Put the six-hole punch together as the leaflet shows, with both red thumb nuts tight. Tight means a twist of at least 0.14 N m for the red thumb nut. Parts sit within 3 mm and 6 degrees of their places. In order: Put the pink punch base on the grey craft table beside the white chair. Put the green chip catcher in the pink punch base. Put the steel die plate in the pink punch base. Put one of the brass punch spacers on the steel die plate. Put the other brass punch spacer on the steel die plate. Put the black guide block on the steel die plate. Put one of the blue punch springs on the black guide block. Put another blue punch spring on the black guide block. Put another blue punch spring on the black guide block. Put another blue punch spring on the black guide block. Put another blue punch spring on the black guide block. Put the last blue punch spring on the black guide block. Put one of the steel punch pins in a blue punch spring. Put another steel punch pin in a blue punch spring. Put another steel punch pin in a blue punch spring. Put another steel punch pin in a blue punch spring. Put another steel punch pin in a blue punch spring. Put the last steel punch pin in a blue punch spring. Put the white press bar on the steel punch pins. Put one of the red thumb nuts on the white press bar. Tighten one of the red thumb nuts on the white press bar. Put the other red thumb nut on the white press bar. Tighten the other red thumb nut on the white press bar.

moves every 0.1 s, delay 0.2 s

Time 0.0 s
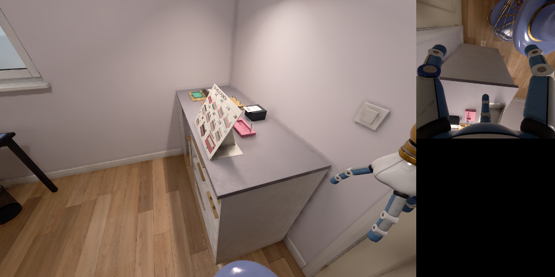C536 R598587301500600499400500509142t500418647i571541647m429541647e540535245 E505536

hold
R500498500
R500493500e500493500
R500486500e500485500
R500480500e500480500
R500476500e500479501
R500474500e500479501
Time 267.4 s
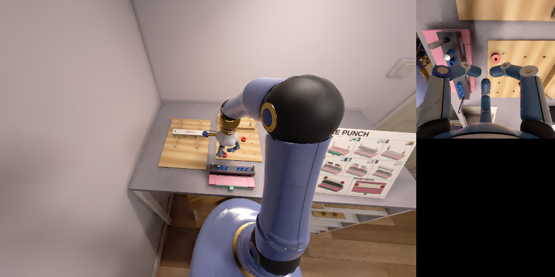C552 R524652358500600500556500583017t500483632i514509632m486509632e532540297 E505552

R526505561
R526506560501500500500
R525506558
R521505551
R518504543
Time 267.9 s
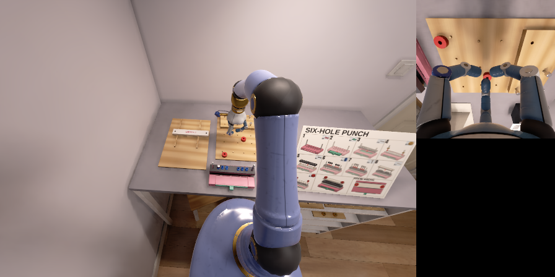C552 R538655389500600499556501583017t500483632i514509632m486509632e536557320 E505552

R513503532
R509502523501500500500
R505501514
hold
hold
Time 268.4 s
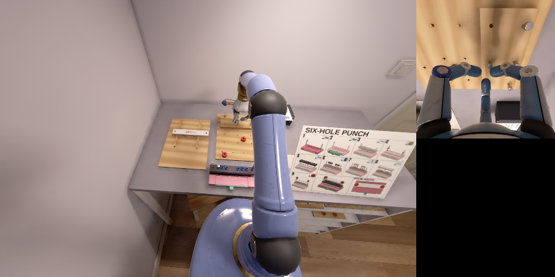C552 R545656408500600500556501583017t500483632i514509632m486509632e540571331 E505552

R500499500
hold
R500504500
R500511500
R500515500
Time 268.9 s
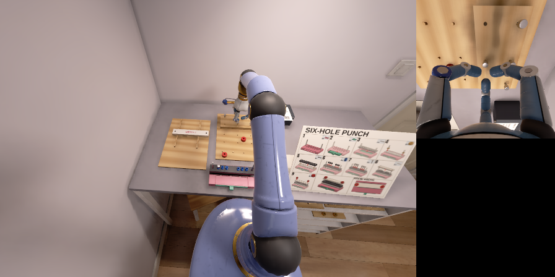C552 R546657409500600500556500583017t500483632i514509632m486509632e540571331 E505552

R500516500
R500514499
R500512499
R500507500
hold
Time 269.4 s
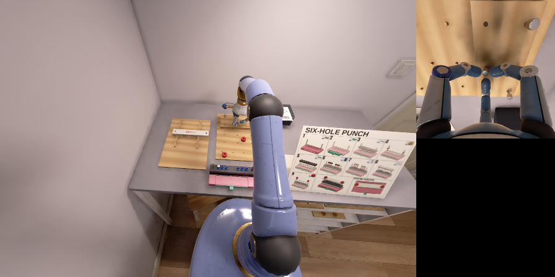C552 R546665408500600500556500583017t500483632i514509632m486509632e540574332 E505552

R500500500
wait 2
Rt500505500i496497500m504497500
hold
Rt500505500i496497500
Rt500499500i499500500m504498500
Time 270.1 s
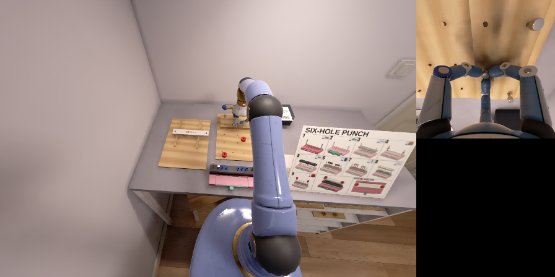C552 R546666409500600500556500583011t500487632i512507633m488507632e540575332 E505552

Rt500501499i498499498m502499498
Rt500503497i495497496m505497496
R500495500t500506497i492496495m506496495
R499488499t500504497i494497496m505497496
R499484498t500504498
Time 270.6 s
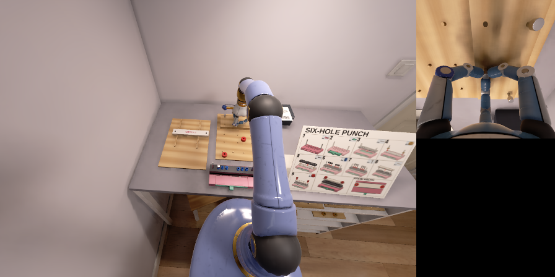C552 R546665408500600500556500583008t500488632i511506632m490506632e540574332 E505552

R499484496
R498485492i495496496
R496486487
R491488475
R485491460t500504497
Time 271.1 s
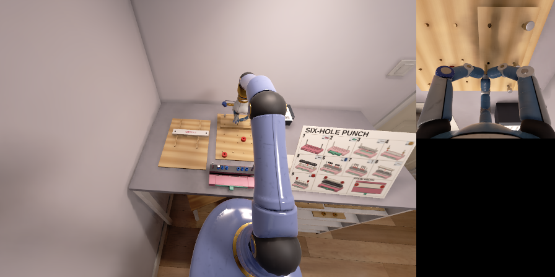C552 R544657405500600501556500583008t500488632i511506632m490506631e539567328 E505552

R481492448i494496496
R480493444
R479495442
R479495441
R479495440
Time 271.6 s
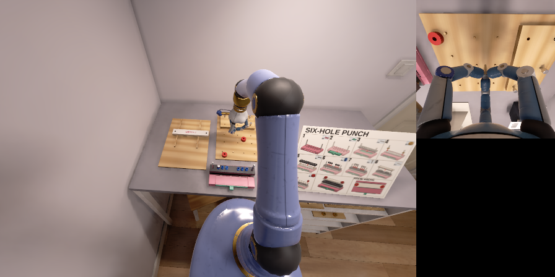C552 R535653379500600502556499583008t500488632i511506632m490506631e534547309 E505552

R479495441
R480495443
R481495447498500500500
R483496453
R486497461
